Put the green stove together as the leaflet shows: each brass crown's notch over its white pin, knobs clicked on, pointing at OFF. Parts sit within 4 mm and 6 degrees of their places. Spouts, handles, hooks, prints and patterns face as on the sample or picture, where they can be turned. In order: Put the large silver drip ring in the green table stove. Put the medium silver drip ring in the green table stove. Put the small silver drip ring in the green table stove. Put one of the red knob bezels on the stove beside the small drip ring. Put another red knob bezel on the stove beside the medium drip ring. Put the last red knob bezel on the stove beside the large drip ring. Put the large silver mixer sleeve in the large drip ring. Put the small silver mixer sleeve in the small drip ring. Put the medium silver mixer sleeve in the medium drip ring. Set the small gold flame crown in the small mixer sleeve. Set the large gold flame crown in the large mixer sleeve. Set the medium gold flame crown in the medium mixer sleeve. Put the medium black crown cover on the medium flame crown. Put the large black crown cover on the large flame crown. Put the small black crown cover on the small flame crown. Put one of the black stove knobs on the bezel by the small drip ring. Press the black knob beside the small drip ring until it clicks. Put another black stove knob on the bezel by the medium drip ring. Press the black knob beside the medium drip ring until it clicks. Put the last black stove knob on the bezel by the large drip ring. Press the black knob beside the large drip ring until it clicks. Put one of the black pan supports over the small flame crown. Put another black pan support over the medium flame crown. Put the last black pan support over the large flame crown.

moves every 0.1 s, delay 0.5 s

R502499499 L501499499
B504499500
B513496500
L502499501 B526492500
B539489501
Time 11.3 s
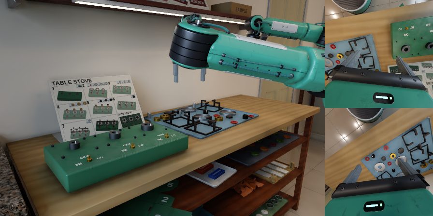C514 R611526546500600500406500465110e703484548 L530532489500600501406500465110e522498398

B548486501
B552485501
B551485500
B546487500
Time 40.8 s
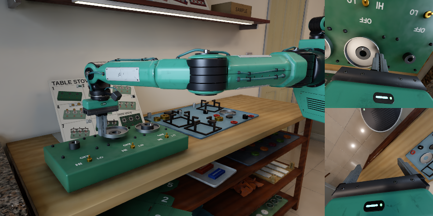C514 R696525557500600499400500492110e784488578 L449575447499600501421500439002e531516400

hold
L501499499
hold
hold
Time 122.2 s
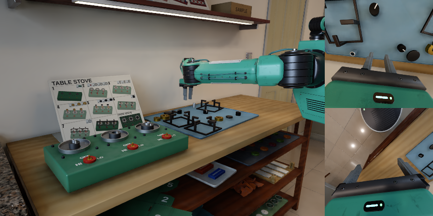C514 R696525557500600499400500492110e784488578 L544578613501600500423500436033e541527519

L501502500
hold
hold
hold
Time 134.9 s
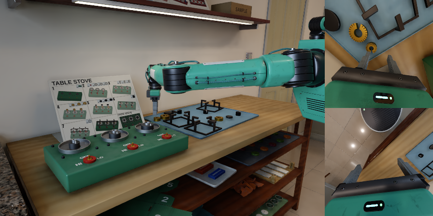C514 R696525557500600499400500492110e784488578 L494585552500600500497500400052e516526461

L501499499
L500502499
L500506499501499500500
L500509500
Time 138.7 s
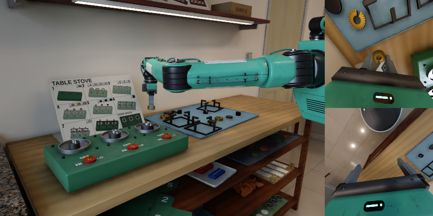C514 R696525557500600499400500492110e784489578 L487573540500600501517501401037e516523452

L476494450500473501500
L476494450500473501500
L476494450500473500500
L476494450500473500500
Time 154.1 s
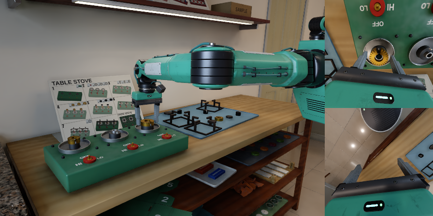C514 R696525557500600499400500492110e784489578 L487573478500600500411500454068e533512396

L543503537500508500492
L543507537500508500500
L543510536500508500500
L543510536501509500500
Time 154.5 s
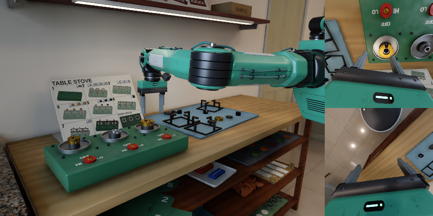C514 R696525556500600499400500492110e784489578 L494563484500600500410500456068e532512398

L543510536501509499500
L543511536500509499500
L542511536500508500500
L543511536500508500500
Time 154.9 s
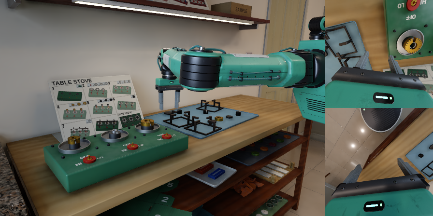C514 R696525557500600499400500492110e784488578 L512564500499600500406499466060e527514407

L543510537501508500500
L542510536501509500500e492508551
L543511536500509500500
L543510536500508500500
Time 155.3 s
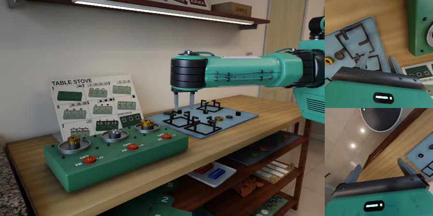C514 R696525557500600499400500492110e784488578 L530569515500600500402500479060e520517422

L542512536500508499500
L542512536501509499500
L542514536501508500500
L540515534501506500500
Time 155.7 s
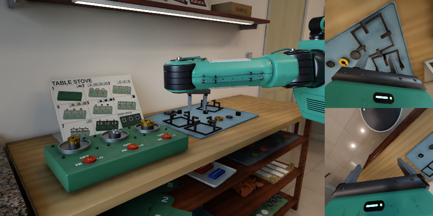C514 R696525557500600499400500492110e784488578 L547574530500600500400500490060e516522442

L536517530500504500500
L525516521500503500500e511508534
L515513512
L506507504
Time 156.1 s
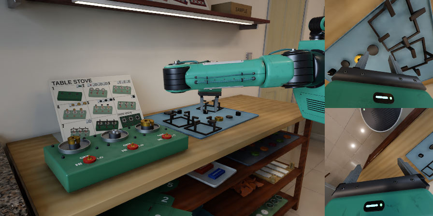C514 R696525557500600499400500492110e784488578 L565579545500600500400500503060e517527465

hold
hold
hold
hold
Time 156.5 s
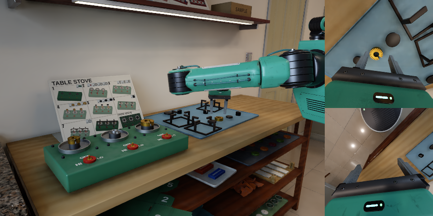C514 R696525557500600499400500492110e784488578 L579586558500600500400500510060e522532484

hold
L499499499
hold
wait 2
L500504499
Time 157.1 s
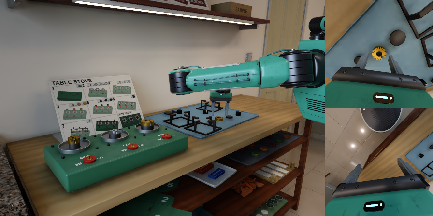C514 R696525557500600499400500492110e784488578 L581588559500600500400500510060e522533486

L501509498501500500500
L501511498
L500511499
L500508499
L501505499
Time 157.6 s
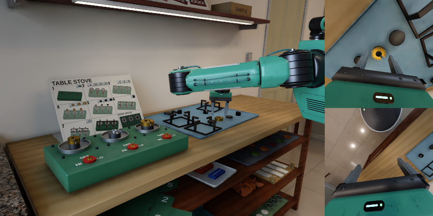C514 R696525557500600499400500492110e784488578 L580588559500600500400500510060e522533486

L501502500
hold
hold
L500499499500499500460
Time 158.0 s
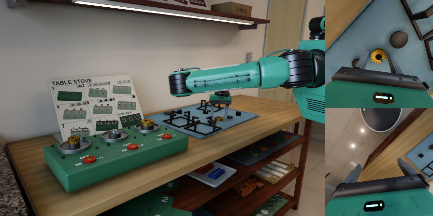C514 R696525557500600499400500492110e784488578 L580593559500600501400500510060e522534485

L500499499500499500460
L500499499500500500460
L500499499500500500490
L500499499500500500490
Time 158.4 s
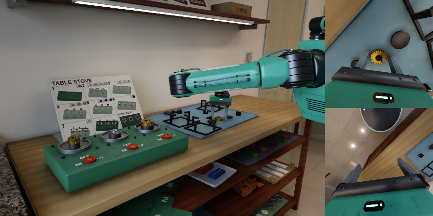C514 R696525557500600499400500492110e784488578 L581594559500600501400500510060e522535485

L500499499500500500490
hold
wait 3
L500491498
L497482496
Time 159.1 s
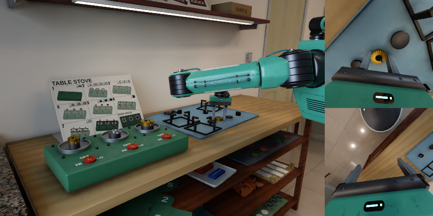C514 R696525557500600499400500492110e784488578 L580594559500600501400500509045e522535485

L488473489500498500500
L478468479500495500500
L468469471500487500500
L463475466500480500500
L460481464500473500500
L459486463500468500500
L459489463500466500500
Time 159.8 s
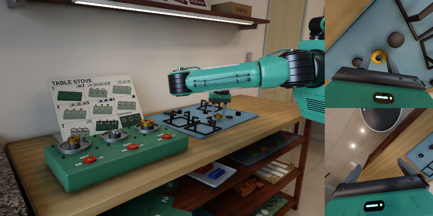C514 R696525557500600499400500492110e784488578 L578588557500600501400500508045e521533482

L458491462500465501500
L458491462500465501500
L459492463499466500500
L458492463499466500500
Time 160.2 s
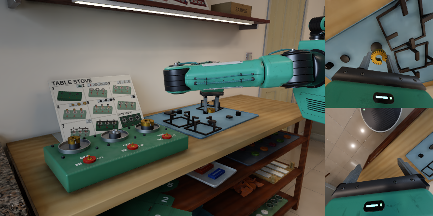C514 R696525557500600499400500492110e784488578 L563578544500600501402501482045e516527463

L458492463500465500500
L459491462500465501500
L459491462500465501500
L459491463500466501500e513492466
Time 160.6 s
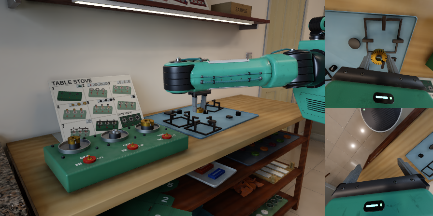C514 R696525557500600499400500492110e784488578 L545574529500600501422501437045e517522439

L458491463500466500500e513496470
L459492463500466500500
L459492463500466501500
L459491462499465501500
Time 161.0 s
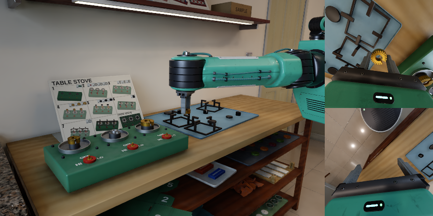C514 R696525557500600499400500492110e784489578 L527571514500600501463501407045e521517420

L459490463500465501500
L459491463500466501500
L459491462500466501500
L459492462500466500500e504500494
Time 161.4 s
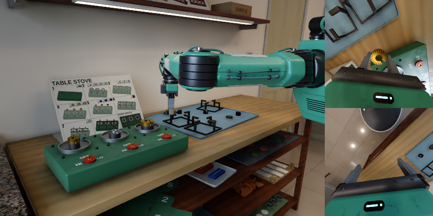C514 R696525557500600499400500492110e784488578 L509568498500600501512501401045e527514406

L459493462500465500500e503503495
L458495463499467501500
L459497463499470501500
L462504465499478501500
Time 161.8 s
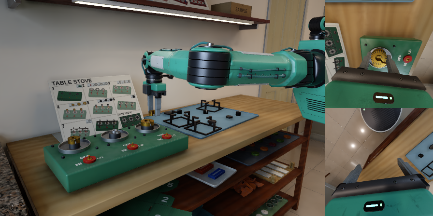C514 R696525557500600499400500492110e784489578 L492566483499600500558500419045e532512398

L466510468500486501500
L477514479500494501500
L488514489
L497508497
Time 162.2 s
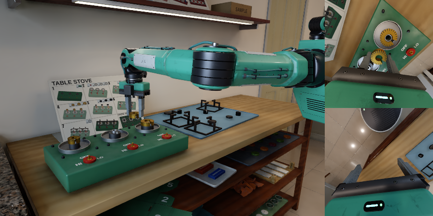C514 R696525557500600499400500492110e784488578 L474563468500600500590500456045e534512396

hold
L502498500
hold
hold
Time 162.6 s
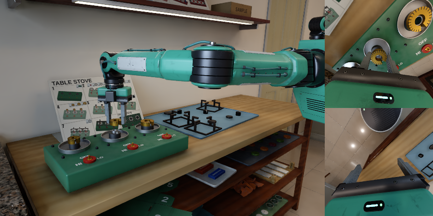C514 R696525557500600499400500492110e784488578 L459567455500600500598500479045e533511397

hold
L502498501
hold
hold
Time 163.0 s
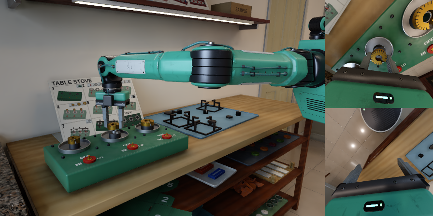C514 R696525557500600499400500492110e784488578 L458570454500600499598500478045e533511397

L502498500
hold
hold
L501499499501500500500
L501501499502499500500
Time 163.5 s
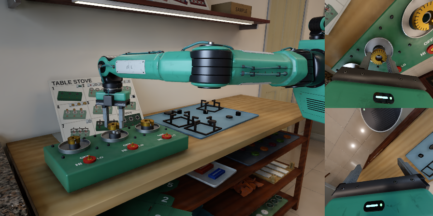C514 R696525557500600499400500492110e784488578 L458570455500600499598500478045e533511397

L501502499
L502501499
L502501500
L501502500
L501501500
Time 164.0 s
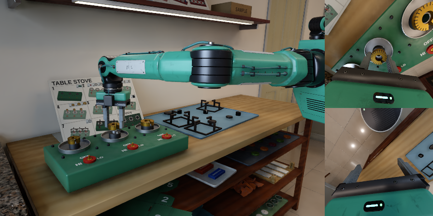C514 R696525557500600499400500492110e784488578 L459570455500600500598500478045e533511397

hold
hold
L501498499
L501496499
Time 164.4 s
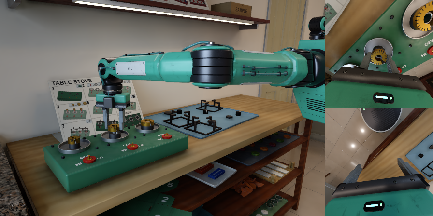C514 R696525557500600499400500492110e784488578 L459572455500600501598500479045e533511397

hold
L501497500
L501500500
L501502500
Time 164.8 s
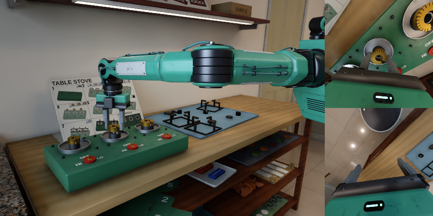C514 R696525557500600499400500492110e784488578 L459572455500600501598501479045e533511397

hold
hold
L502498499
hold
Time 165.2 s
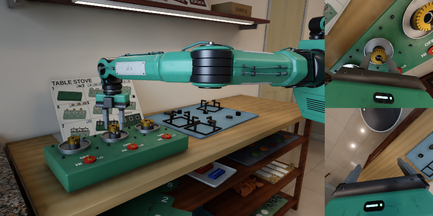C514 R696525557500600499400500492110e784488578 L458572455500600501598500479045e533511397

hold
hold
L501499500
L501500500
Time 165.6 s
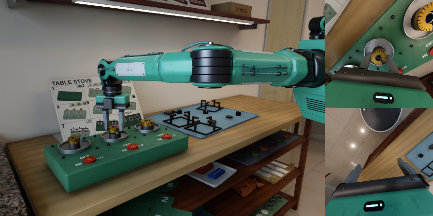C514 R696525557500600499400500492110e784488578 L458573455500600501598500479045e533511397

L502502499
L502503499500500500515
hold
hold
hold
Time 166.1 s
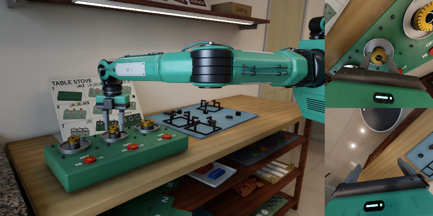C514 R696525557500600499400500492110e784488578 L458573455500600501598500479045e533511397

hold
hold
L501490500
L503481501
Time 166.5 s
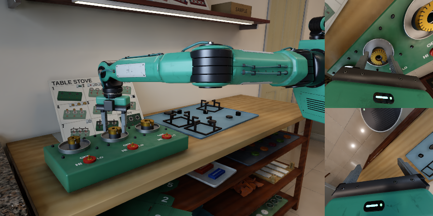C514 R696525557500600499400500492110e784488578 L459574455500600501598500479060e533511397

L510472507500501500500
L520467515500504500500e502503497
L531472525500510500500
L539481532500516500500
L544491536500522500500
L545497536501526500500
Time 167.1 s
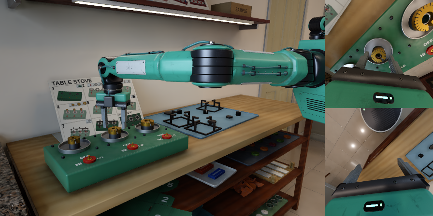C514 R696525557500600499400500492110e784488578 L459569455500600501598500479060e533511397

L545500536501528499500
L545502536500529499500
L546504537500529499500e491505513
L545504537500528499500e490507514
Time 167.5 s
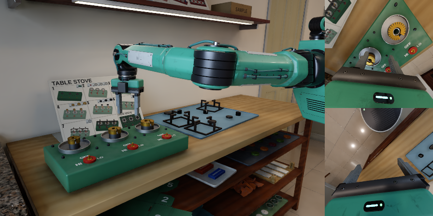C514 R696525557500600499400500492110e784489578 L472560466500600501593501463060e534511395

L545503537501528499500
L544503536501528500500
L545504536500529500500
L545503537500528499500
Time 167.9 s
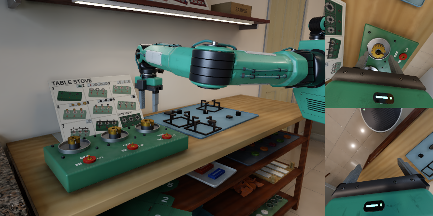C514 R696525557500600499400500492110e784489578 L491560481500600501571501429060e533511397

L545503537500528499500
L544504536501528499500
L545504536501529500500
L545503536500528500500
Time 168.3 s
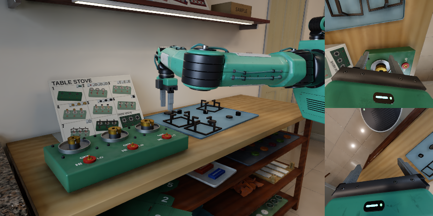C514 R696525557500600499400500492110e784488578 L509562497500600501537501407060e529513403

L544503536500528500500
L544504536500528499500e488508551
L545506536500528499500
L544507536500527500500
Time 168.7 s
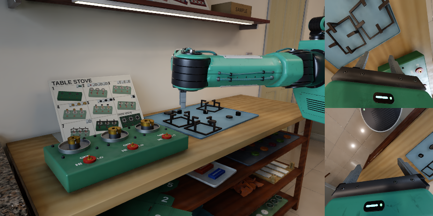C514 R696525557500600499400500492110e784488578 L528564512501600501496501400060e522516417

L544512535500524500500
L541517533501519500500
L534525527501512499500
L524531520
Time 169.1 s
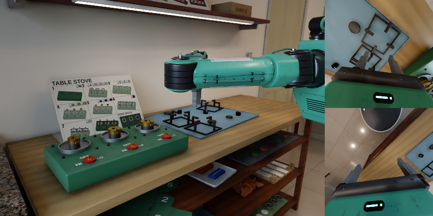C514 R696525557500600499400500492110e784488578 L546566527501600500456500410060e517520436

L513529510500501500500
L505522502
L501511499
L500503499501500500500
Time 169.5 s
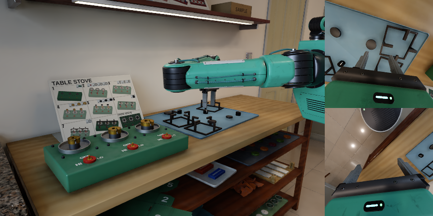C514 R696525557500600499400500492110e784488578 L564572542501600500430500428060e516524459

hold
hold
hold
hold
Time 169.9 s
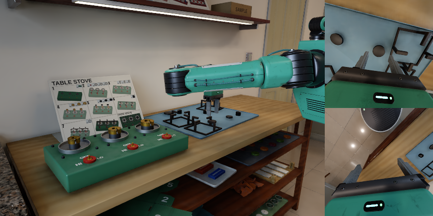C514 R696525557500600499400500492110e784488578 L568584546501600499429500430060e517530467

L500499499
L500499498
hold
L500499499
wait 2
L501504500
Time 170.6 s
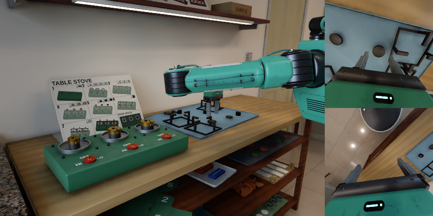C514 R696525557500600499400500492110e784489578 L568584546501600500429501430060e517530467

L501509500501500501500
L501513500
L500514500
L500514499
L500513499
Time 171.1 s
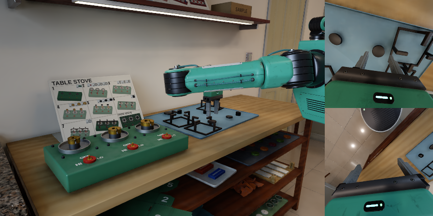C514 R696525557500600499400500492110e784489578 L568584545501600500429501430060e517530467

L501510499
L501506500
hold
hold
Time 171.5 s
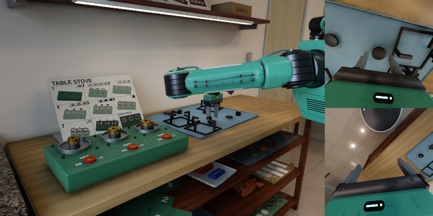C514 R696525557500600499400500492110e784489578 L568590546501600501429501430060e517532467

L500499499500500500460
L500499499500500500460
L501499499500500501460
L501499499500500501490
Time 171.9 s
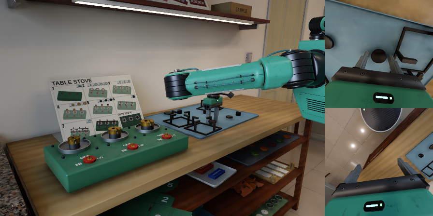C514 R696525557500600499400500492110e784488578 L568594546501600501429501430060e518534467

L501499499500500500490
L500499499500500500490
Le500497502
hold
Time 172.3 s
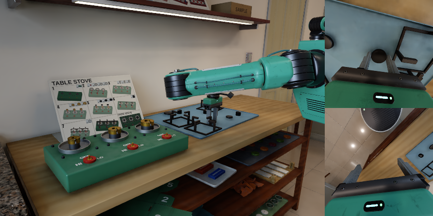C514 R696525557500600499400500492110e784488578 L568594546501600500429501430045e518534467

hold
hold
hold
L501491500
L501481500
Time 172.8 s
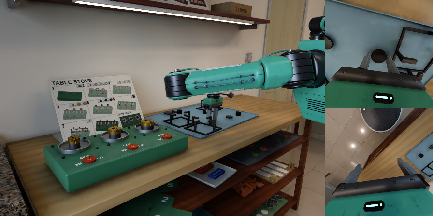C514 R696525557500600499400500492110e784488578 L568594546500600500429500430045e518533467

L499467499
L496457495
L486455487
L476462477
L465472469
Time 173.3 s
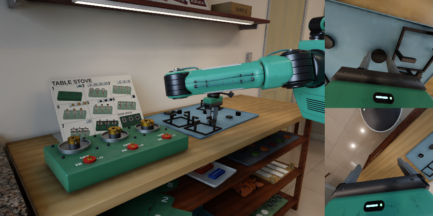C514 R696525557500600499400500492110e784488578 L568592546500600500429500430045e518533467

L460480465
L458488463
L458492463500500500500
L457494462
